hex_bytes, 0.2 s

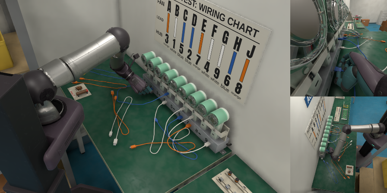R 41 881 1063, 58 77 26, 45 -4 -89, 4, tips 16 33 106, 19 59 109, 6 45 63, -10 43 56, -22 42 51. Base. Camera 901, 1 66 75, 100 -1 0

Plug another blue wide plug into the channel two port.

81D7F28137F883C7FFFFF800800800800800800800800800800800800800800800800800800
